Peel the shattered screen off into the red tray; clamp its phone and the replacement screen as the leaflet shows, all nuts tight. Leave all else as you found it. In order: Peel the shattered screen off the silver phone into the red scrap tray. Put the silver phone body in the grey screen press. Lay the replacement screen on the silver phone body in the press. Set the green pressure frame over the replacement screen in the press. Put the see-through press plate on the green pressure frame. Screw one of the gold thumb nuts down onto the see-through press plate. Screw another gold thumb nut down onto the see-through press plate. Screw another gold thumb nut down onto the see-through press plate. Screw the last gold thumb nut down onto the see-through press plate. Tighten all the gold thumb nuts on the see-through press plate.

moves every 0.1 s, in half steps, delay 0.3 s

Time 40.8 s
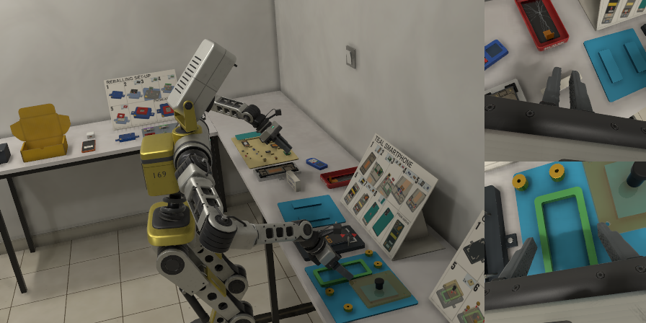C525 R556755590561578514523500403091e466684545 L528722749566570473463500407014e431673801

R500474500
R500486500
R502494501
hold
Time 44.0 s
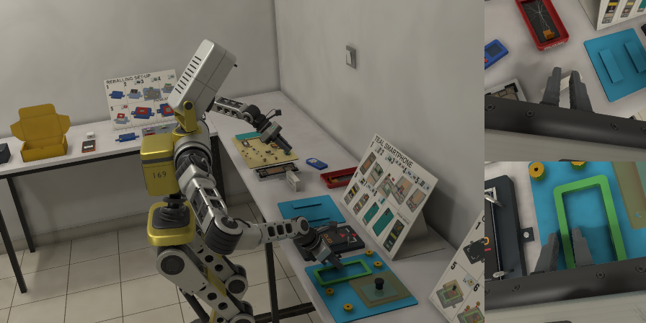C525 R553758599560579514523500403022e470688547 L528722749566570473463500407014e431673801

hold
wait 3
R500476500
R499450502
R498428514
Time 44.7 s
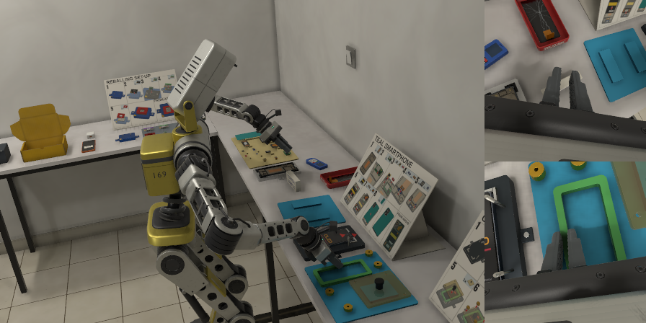C525 R553758599560579514523500403010e470688547 L528722749566570473463500407014e431673801

R497420535
R495444567
R490476593500498500500
R490494604
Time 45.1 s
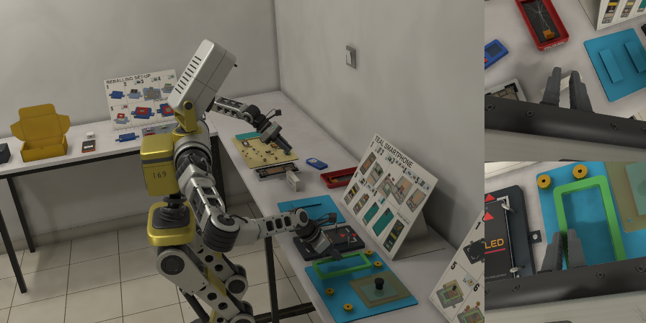C525 R553746601560579514523500403010e469684546 L528722749566570473463500407014e431673801

R490500606
R490500606e570546556
R490504599e566540561
R490516582e551538555
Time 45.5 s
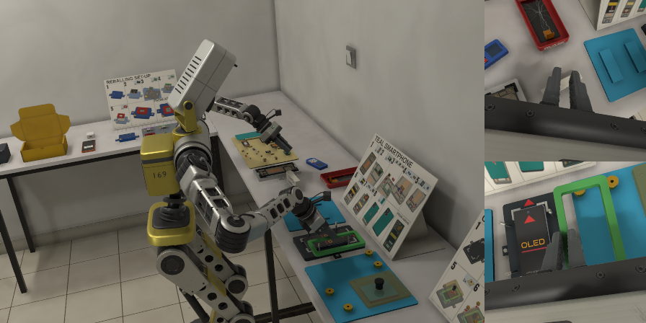C525 R551741624560579515523500403010e481694554 L528722749566570473463500407014e431673801

R491530559
R496536531
R497532512 L500498500
R499520502
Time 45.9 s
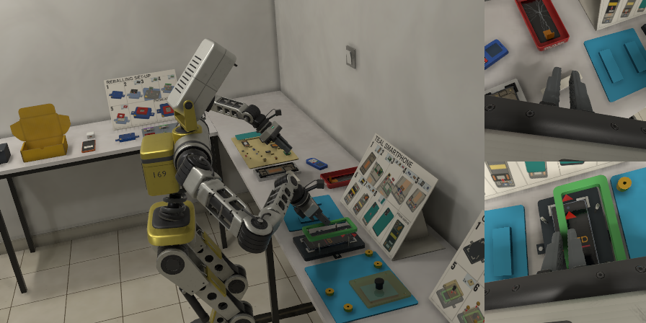C525 R549743640560579514523500403010e493702565 L528722749566571473463500407014e431673801

hold
hold
hold
R500510500
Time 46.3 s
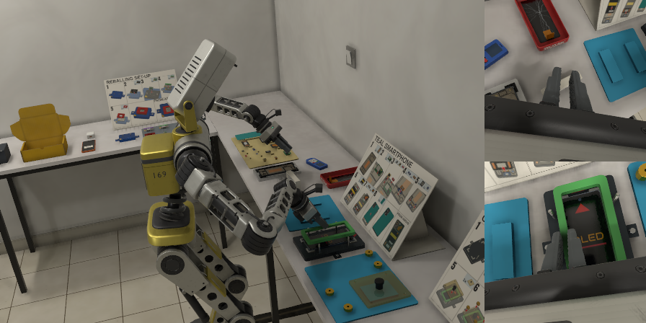C525 R549749643560579515523500403010e492705567 L528722749566570473463500407014e431673801

R500520500
R500522500
R500518500
R500514500
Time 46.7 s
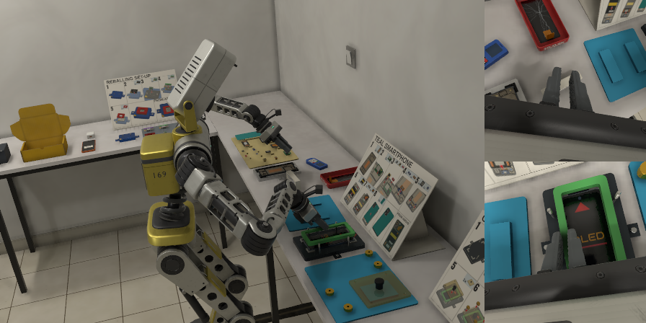C525 R549751643560579515523500403010e492705567 L528722749566570473463500407014e431673801

R500510500
hold
R500502500
hold
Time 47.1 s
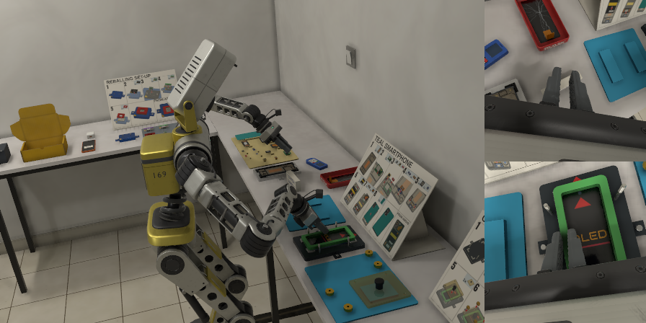C525 R549754643560579515523500403010e492707567 L528722749566570473463500407014e431673801

hold
R500502500500500500512
hold
hold
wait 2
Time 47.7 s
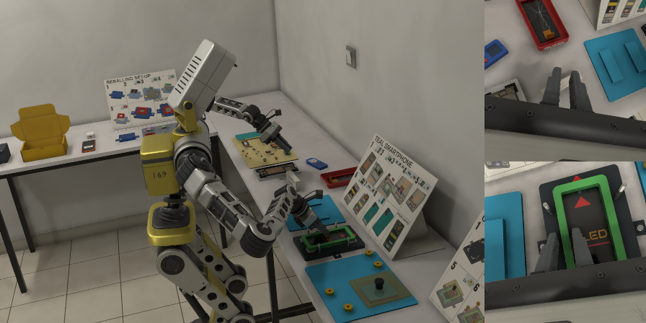C525 R549755643560579515523500403022e491707567 L528722749566570473463500407014e431673801

hold
R500478500500500500529
R502456494
R510442474500496500500
R520442450501492498500
R529462428501488496500
R533486412501484496500e446446441
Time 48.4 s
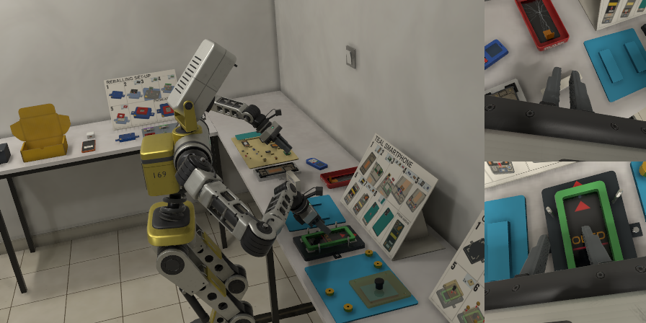C525 R549749642560579515524500403051e491703565 L528722749566570473463500407014e431673801

R536498407502484494500e442448446
R536498407502484494500
R536500407501484496500
R538500405501484496500
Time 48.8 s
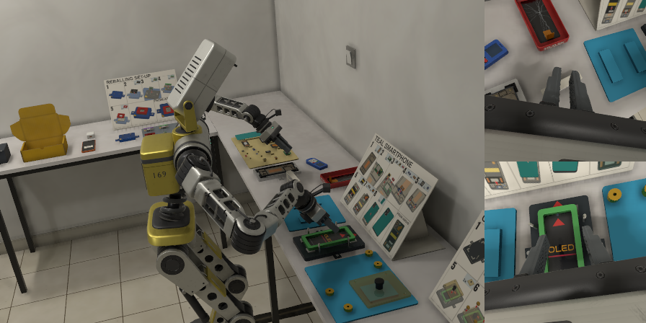C525 R556742626560577521533500406051e481692553 L528722749566570473463500407014e431673801

R536500407502484494500
R536500407502484494500
R536500407502486494500
R536498407502486494500
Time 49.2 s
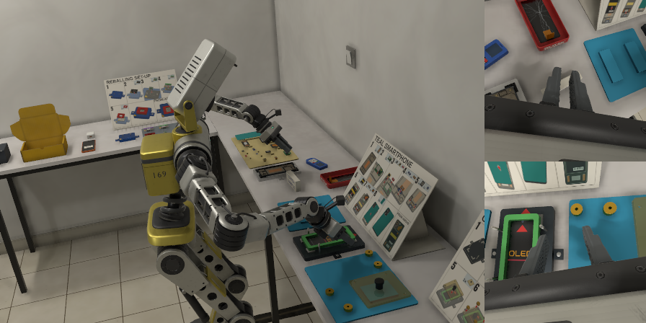C525 R563742605559575530544501410051e472685548 L528722749566570473463500407014e431673801

R534500410501484496500
R532500416501484496500
R527500427501486496500
R523502438501488496500
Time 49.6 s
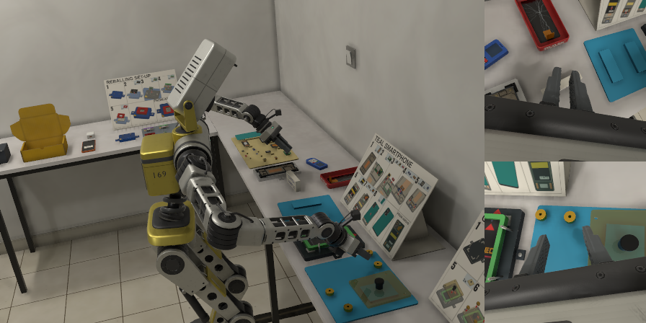C525 R571741584559572537553500415051e471685547 L528722749566570473463500407014e431673801

R517506457501492496500
R511508472501496498500
R505506487
R501504496
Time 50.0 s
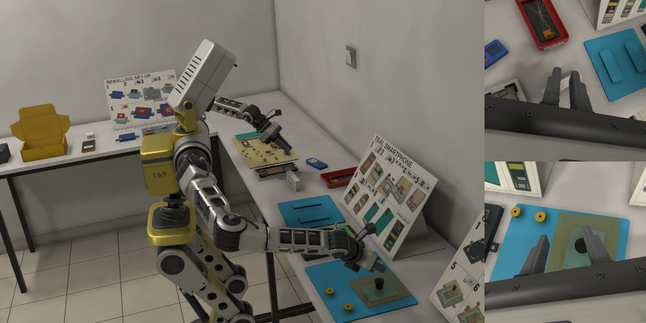C525 R577742569556570544562501421051e476689550 L528722749566570473463500407014e431673801

hold
hold
hold
R503518499500498500500
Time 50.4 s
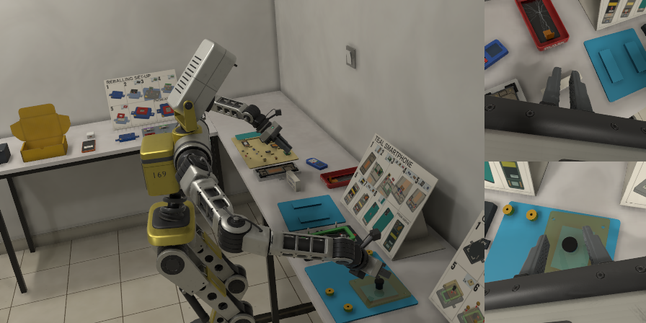C525 R578743567556569545562500422051e477690550 L528722749566570473463500407014e431673801

R504534500498496499500
R504540501
R500536500
R500528500
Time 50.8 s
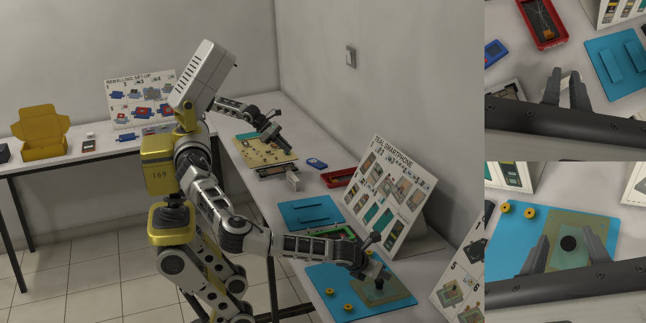C525 R578747567555570546564500423051e478692552 L528722749566570473463500407014e431673801

R500516500
R500508500
hold
hold
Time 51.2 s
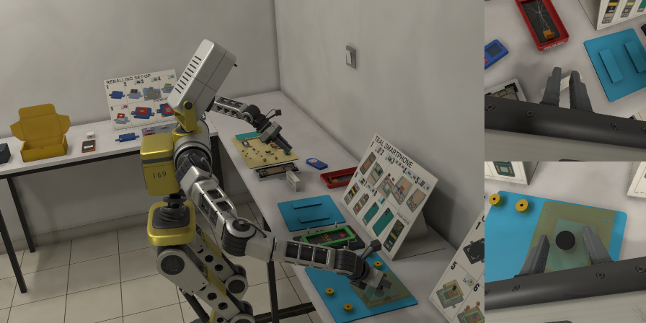C525 R578753567556570546564500423051e479694553 L528722749566570473463500407014e431673801

hold
R500500500500500500466
hold
hold
hold
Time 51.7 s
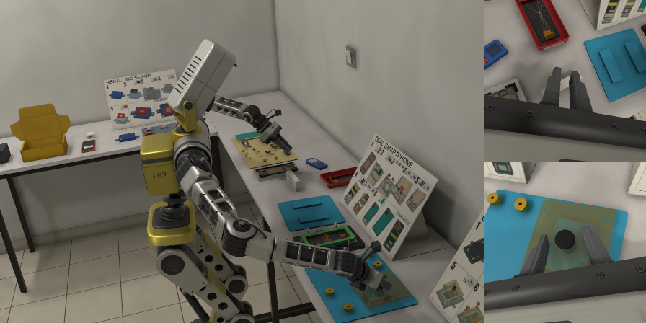C525 R578753567556570546564500423030e480694553 L528722749566570473463500407014e431673801

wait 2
R500478500
R498456506
R489440528
R478442556
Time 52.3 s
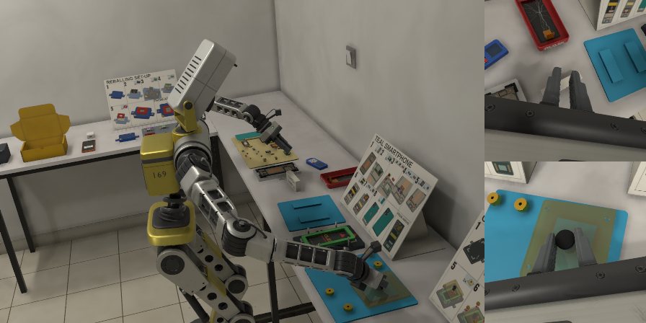C525 R578753567555570545564500423027e479694553 L528722749566570473463500407014e431673801

R469462578
R463486591502502501500
R461498596
R459500596
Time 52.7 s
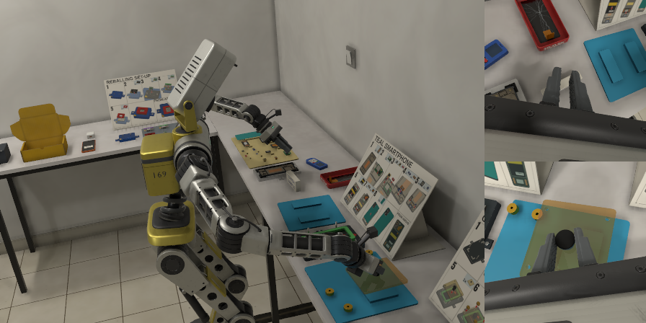C525 R574741577556570545563499423027e473687548 L528722749566570473463500407014e431673801

R461498596
R461498596
R461498596500502500500
R461498596e517504507
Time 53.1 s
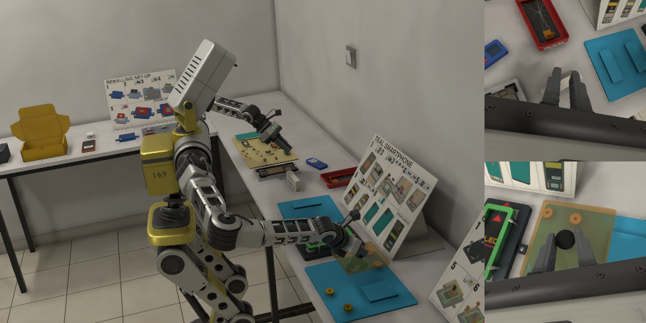C525 R567741596556570545563499422027e470685547 L528722749566570473463500407014e431673801

R462500595
R464500589
R469500578
R475500563502502501500
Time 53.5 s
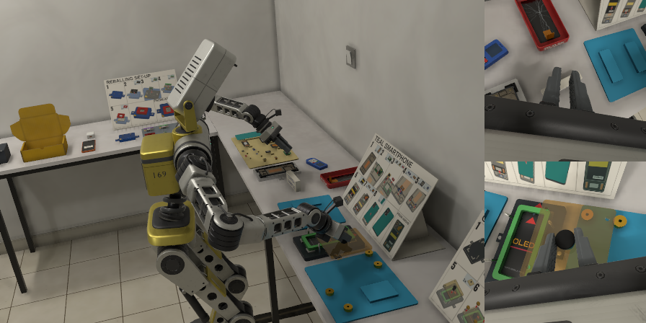C525 R558741617557570544562499422027e473686548 L528722749566570473463500407014e431673801

R481504546
R487504532
R493504517
hold
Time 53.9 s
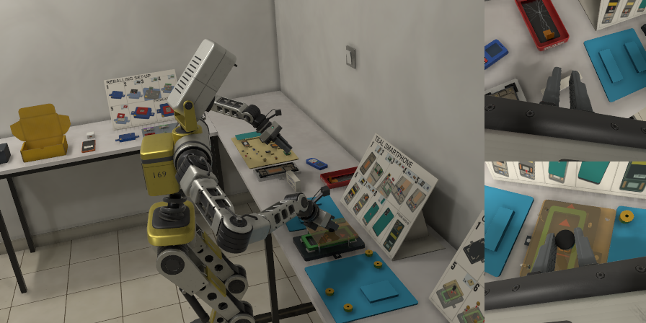C525 R552741632557570544561500421027e478692552 L528722749566570473463500407014e431673801

hold
hold
R499512497498500499500
R499526497
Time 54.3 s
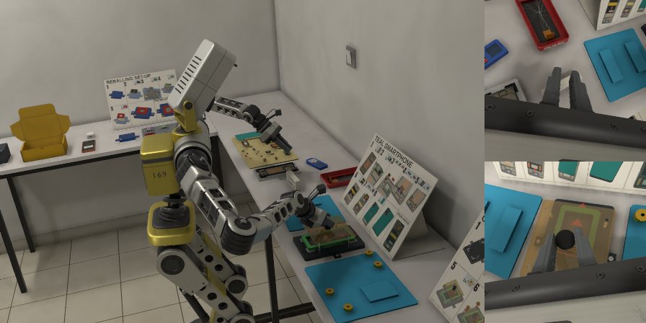C525 R551742636557570544561500421027e479693552 L528722749566570473463500407014e431673801

R499528497
R500524500
R500518500
R500512500
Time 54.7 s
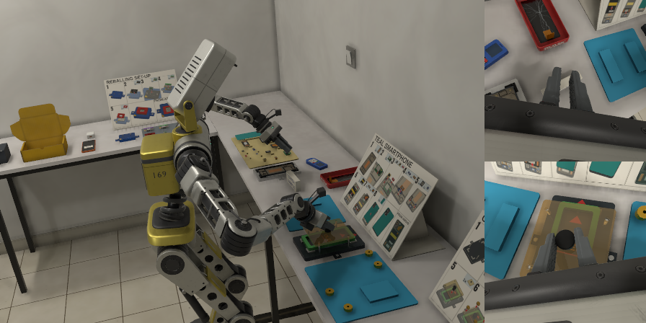C525 R551746635557570544561499421027e479695553 L528722749566570473463500407014e431673801

hold
hold
R500504500498500499519
hold
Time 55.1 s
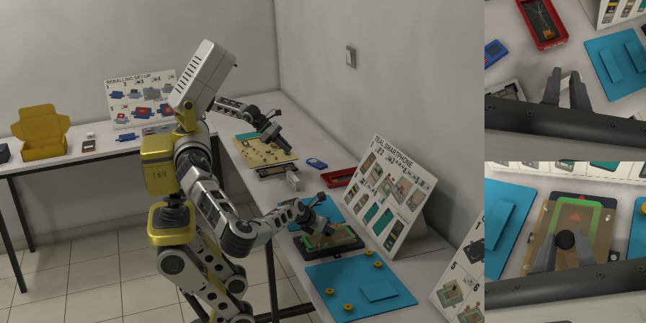C525 R551748635557570544561500421027e479696553 L528722749566570473463500407014e431673801

hold
R500500500
hold
hold
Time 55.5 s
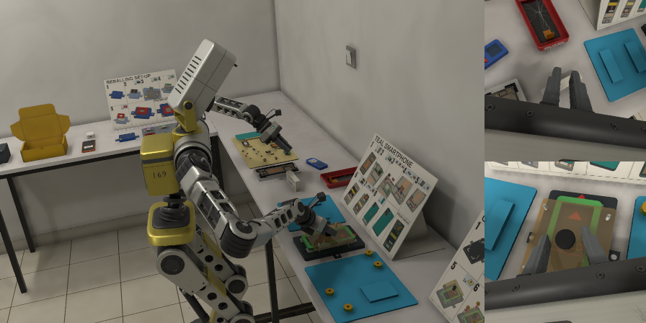C525 R551749635557570543561499421046e479696553 L528722749566570473463500407014e431673801

R503478497499498502492
R507462494496492505500
R519468484487480512500
R531484476480466518500
R536490474478460521500
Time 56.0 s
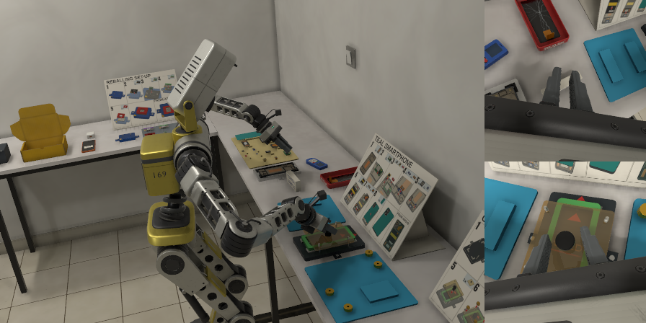C525 R551745635555571544563499423038e480694553 L528722749566570473463500407014e431673801

R542494465471452523500
R553498455460440525500
R562502447452430524500
R568504443448426518500
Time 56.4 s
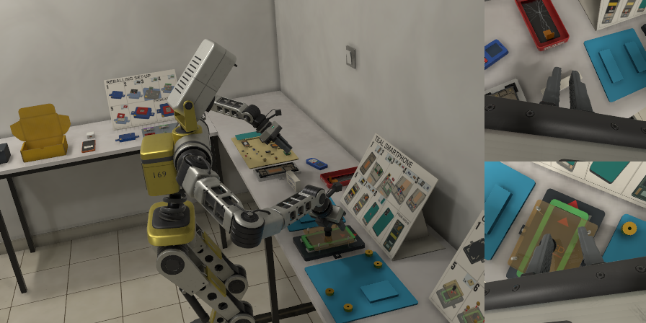C525 R559742628530586542583498444038e489689557 L528722749566570473463500407014e431673801

R566506443448430511500
R557518450455444504500
R543528463466460499500
R523532479482478497500
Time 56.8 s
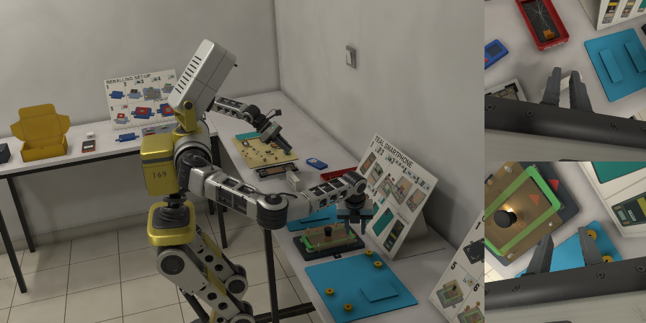C525 R575743615500599512600500500038e508686577 L528722749566571474463500407014e431673801

R510528491493492497500
R501518496
hold
R500502500
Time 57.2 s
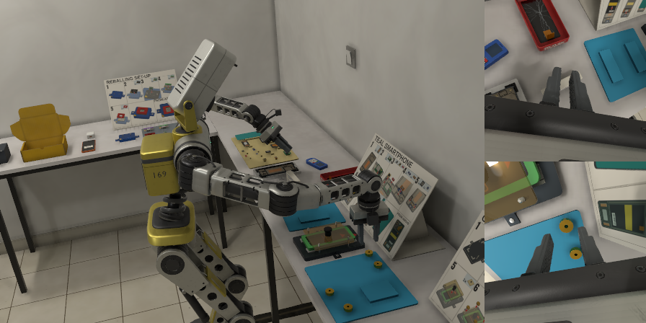C525 R579749611499600501599500514038e512686585 L528722749566570473463500407014e431673801

hold
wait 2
R500520500
R500538500
R500544500
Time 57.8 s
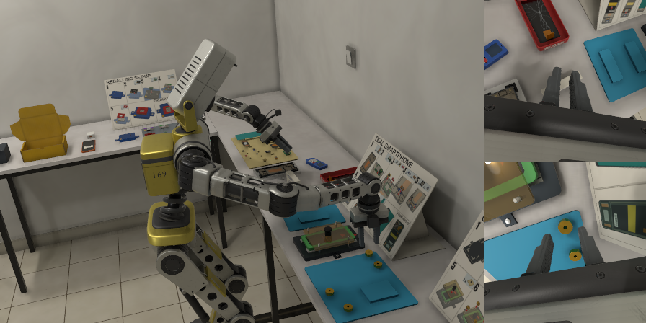C525 R579750611500600500599500514038e512687585 L528722749566570473463500407014e431673801

R502538501498500499500
R501528498
R500518500
R500508500
